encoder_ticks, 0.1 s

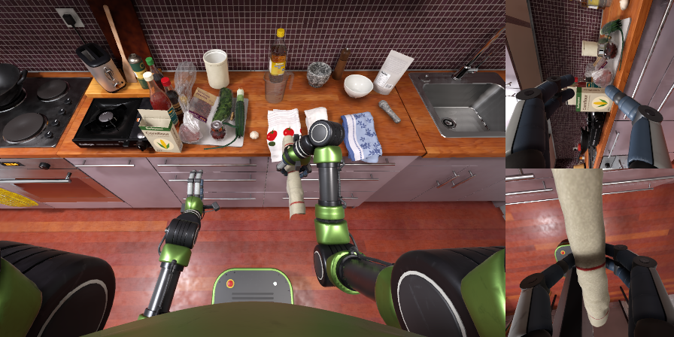R joints -3 7 113 39 -112 110, 483 -148 1033, 2 -7 -100, 0 -100 7, 33, tips 0 -26 145, 12 23 147, -12 25 147. L joints -10 -34 124 -10 -46 14, 460 193 1032, 100 0 -8, -8 0 -100, 45, tips 0 32 145, 12 -30 147, -12 -30 147. Torso joints 747. Base. Head 0 60. Camera 99 0 1736, 50 0 -87, 0 -100 0
2019,2128,3336,2494,774,3299,33,0,-26,145,12,23,147,-12,25,147,1939,1662,3461,1940,1530,2202,45,0,32,145,12,-30,147,-12,-30,147,747,0,0,2048,2048,2732

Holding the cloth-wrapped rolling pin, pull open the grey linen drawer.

2019,2128,3337,2494,773,3300,18,0,-4,137,12,5,141,-12,7,141,1939,1662,3460,1940,1530,2201,44,0,32,145,12,-30,147,-12,-30,147,747,-2,9,2048,2048,2732
